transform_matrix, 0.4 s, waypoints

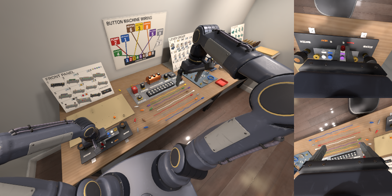R 380 -366 355, 0 0 -100, 0 100 0, 110. L 298 174 89, 0 0 -100, -24 97 0, 15. Base. Camera 45 -24 705, 62 -20 -75, -31 -95 0
right matrix: -1.000 0.000 -0.002 0.380 0.000 1.000 0.002 -0.366 0.002 0.002 -1.000 0.355; gripper: 0.110
left matrix: -0.971 -0.238 0.005 0.298 -0.238 0.971 0.001 0.174 -0.005 0.000 -1.000 0.089; gripper: 0.015
base: 0.000 0.000 0.000

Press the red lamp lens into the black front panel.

right matrix: -1.000 0.000 -0.001 0.381 0.000 1.000 0.001 -0.366 0.001 0.001 -1.000 0.355
left matrix: -0.971 -0.237 0.000 0.293 -0.237 0.971 0.001 0.176 -0.001 0.001 -1.000 0.065; gripper: 0.000
